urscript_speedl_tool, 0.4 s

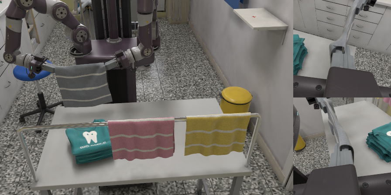R -430 647 1176, 95 29 -13, -11 -6 -99, 2. L -216 648 1197, -91 30 -28, -28 5 96, 3. Base. Camera 1696, -1 57 82, 100 1 0

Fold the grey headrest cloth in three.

speedl(in_tool([-0.063, 0.006, 0.020, 0.00, 0.00, 0.00]), a=5) # right
rq_move(255) # right
speedl(in_tool([-0.063, -0.007, 0.021, 0.00, 0.00, 0.00]), a=5) # left
rq_move(255) # left
set_base([0.000, 0.000, 0.000])
